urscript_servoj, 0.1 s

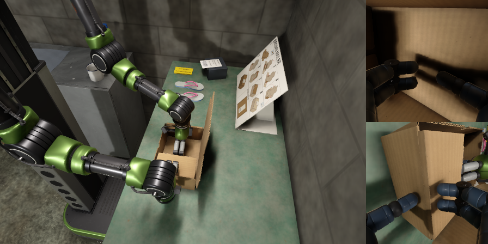R joints 3 2 86 8 -88 -93, 472 -126 81, 1 74 -67, 0 67 74, 24, tips 0 -20 129, 12 21 131, -12 20 130. L joints -23 10 69 -8 -82 -66, 474 -2 14, 0 -52 -85, 1 85 -52, 23, tips 0 21 130, 12 -19 131, -12 -19 130. Torso joints 786. Base. Camera 577 -500 804, -12 65 -75, 98 17 0
servoj([0.0556, 0.0375, 1.4927, 0.1355, -1.5326, -1.6294]) # right
rq_move(207) # right
set_thumb([0.000, -0.020, 0.129]) # right
set_index([0.012, 0.021, 0.131]) # right
set_middle([-0.012, 0.020, 0.130]) # right
servoj([-0.3993, 0.1659, 1.2091, -0.1426, -1.4284, -1.1515]) # left
rq_move(209) # left
set_thumb([0.000, 0.021, 0.130]) # left
set_index([0.012, -0.019, 0.131]) # left
set_middle([-0.012, -0.019, 0.130]) # left
set_torso([0.786])
set_base([0.000, 0.000, 0.0000])

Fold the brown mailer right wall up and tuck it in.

servoj([-0.0442, 0.0434, 1.4862, -0.0372, -1.5341, -1.5229]) # right
rq_move(208) # right
set_thumb([0.000, -0.021, 0.129]) # right
set_index([0.012, 0.019, 0.131]) # right
set_middle([-0.012, 0.019, 0.130]) # right
servoj([-0.3905, 0.1702, 1.1758, -0.1305, -1.3996, -1.1624]) # left
rq_move(169) # left
set_thumb([0.000, 0.041, 0.137]) # left
set_torso([0.785])
set_base([0.000, 0.000, 0.0004])
